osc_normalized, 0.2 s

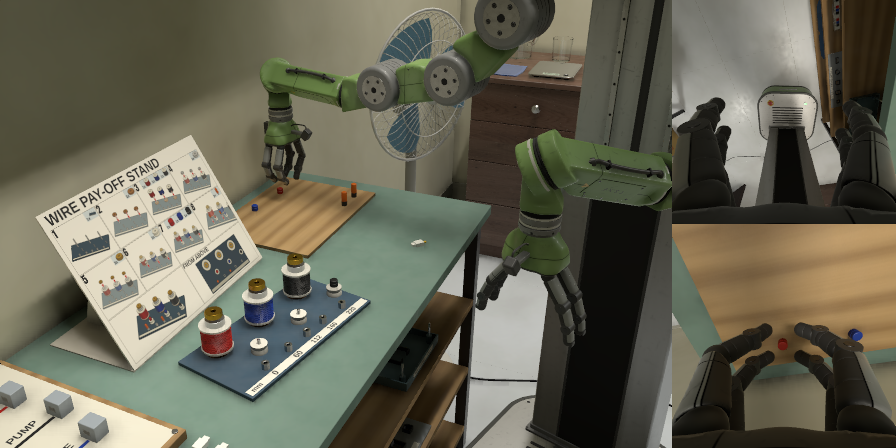R 132 -775 63, 0 2 -100, 99 11 0, 24, tips 18 -20 147, 18 20 147, -18 20 147, -18 -20 147. L 387 34 125, 0 0 -100, 0 -100 0, 126, tips 18 74 147, 18 -74 147, -18 -74 147, -18 74 147. Base. Camera 1255 439 748, -65 -61 -45, -67 74 -3

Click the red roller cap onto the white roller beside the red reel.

[-0.016, -0.030, -0.062, 0.000, 0.000, 0.000, 0.63, 0.000, 0.000, 0.000, 0.000, 0.000, 0.000, 0.000, 0.000, 0.000, 0.000, 0.000, 0.000, -0.002, -0.001, 0.001, 0.000, 0.000, 0.000, -1.00, 0.000, 0.000, 0.000, 0.000, 0.000, 0.000, 0.000, 0.000, 0.000, 0.000, 0.000, 0.000, 0.000, 0.000, 0.000]
